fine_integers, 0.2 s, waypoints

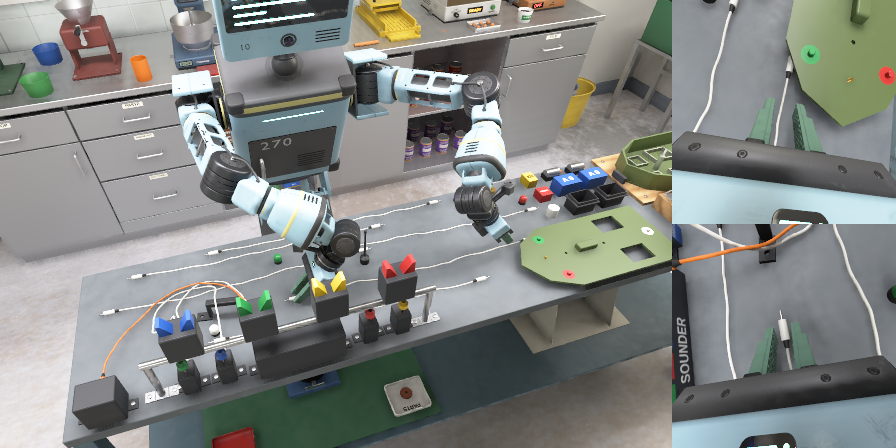R 540 -102 18, 0 -62 -78, -100 1 0, 19. L 541 480 48, 0 62 -79, 100 1 1, 24. Base. Camera 1267 -195 952, -70 19 -69, 29 96 -3
53987,-10203,1804,18261,-18418,6369,1928,54100,47964,4844,-18228,-18509,-6379,2423,0,0,0

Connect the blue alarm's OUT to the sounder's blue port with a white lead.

53978,-10398,1471,18264,-18419,6367,28,54081,47895,4870,-18227,-18508,-6380,2423,-15,70,0
